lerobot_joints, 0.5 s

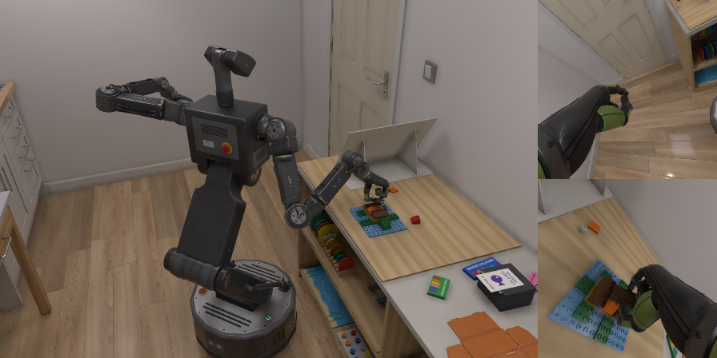R joints -29 21 60 132 25 -91 7, 179 -562 90, -15 -15 -98, 72 -69 -1, 16, tips 16 25 107, 18 67 108, 6 45 66, -10 42 59, -21 41 53. L joints 66 124 -69 129 114 -46 -23, 275 423 232, 2 0 -100, -92 39 -1, 0, tips 33 -78 94, 29 -110 121, 5 -41 64, -9 -38 59, -22 -37 54. Torso joints 390. Base. Camera -1289 -951 1118, 73 44 -52, 49 -87 -5
{"right_j1.pos": -29.1, "right_j2.pos": 21.2, "right_j3.pos": 60.2, "right_j4.pos": 131.7, "right_j5.pos": 24.7, "right_j6.pos": -91.2, "right_j7.pos": 7.0, "right_grip.pos": 16, "right_thumb_x.pos": 16.4, "right_thumb_y.pos": 25.3, "right_thumb_z.pos": 106.9, "right_index_x.pos": 17.7, "right_index_y.pos": 67.3, "right_index_z.pos": 108.0, "right_middle_x.pos": 6.2, "right_middle_y.pos": 44.5, "right_middle_z.pos": 65.9, "right_ring_x.pos": -9.8, "right_ring_y.pos": 42.1, "right_ring_z.pos": 58.7, "right_little_x.pos": -21.2, "right_little_y.pos": 40.9, "right_little_z.pos": 53.1, "left_j1.pos": 66.1, "left_j2.pos": 124.4, "left_j3.pos": -69.1, "left_j4.pos": 129.4, "left_j5.pos": 114.1, "left_j6.pos": -46.4, "left_j7.pos": -22.7, "left_grip.pos": 0, "left_thumb_x.pos": 32.8, "left_thumb_y.pos": -77.9, "left_thumb_z.pos": 94.5, "left_index_x.pos": 28.9, "left_index_y.pos": -109.8, "left_index_z.pos": 121.3, "left_middle_x.pos": 5.1, "left_middle_y.pos": -40.6, "left_middle_z.pos": 63.5, "left_ring_x.pos": -9.4, "left_ring_y.pos": -37.5, "left_ring_z.pos": 59.0, "left_little_x.pos": -21.6, "left_little_y.pos": -37.3, "left_little_z.pos": 54.1, "t1.pos": 390.3, "forward.pos": 0.0, "left.pos": 0.0, "turn_left.pos": 0.0}

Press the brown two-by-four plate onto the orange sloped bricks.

{"right_j1.pos": -29.4, "right_j2.pos": 20.0, "right_j3.pos": 59.5, "right_j4.pos": 131.1, "right_j5.pos": 23.6, "right_j6.pos": -89.4, "right_j7.pos": 6.8, "right_grip.pos": 1, "right_thumb_x.pos": 16.0, "right_thumb_y.pos": 28.9, "right_thumb_z.pos": 105.4, "right_index_x.pos": 17.7, "right_index_y.pos": 63.2, "right_index_z.pos": 105.9, "right_middle_x.pos": 6.2, "right_middle_y.pos": 44.5, "right_middle_z.pos": 66.0, "right_ring_x.pos": -9.8, "right_ring_y.pos": 42.4, "right_ring_z.pos": 58.7, "right_little_x.pos": -21.2, "right_little_y.pos": 41.3, "right_little_z.pos": 53.4, "left_j1.pos": 66.1, "left_j2.pos": 124.4, "left_j3.pos": -69.1, "left_j4.pos": 129.4, "left_j5.pos": 114.1, "left_j6.pos": -46.4, "left_j7.pos": -22.7, "left_grip.pos": 0, "left_thumb_x.pos": 33.1, "left_thumb_y.pos": -78.4, "left_thumb_z.pos": 95.0, "left_index_x.pos": 28.8, "left_index_y.pos": -109.3, "left_index_z.pos": 121.2, "left_middle_x.pos": 5.1, "left_middle_y.pos": -40.6, "left_middle_z.pos": 63.4, "left_ring_x.pos": -9.5, "left_ring_y.pos": -37.6, "left_ring_z.pos": 59.0, "left_little_x.pos": -21.9, "left_little_y.pos": -38.1, "left_little_z.pos": 54.9, "t1.pos": 390.3, "forward.pos": 0.0, "left.pos": 0.0, "turn_left.pos": 0.0}
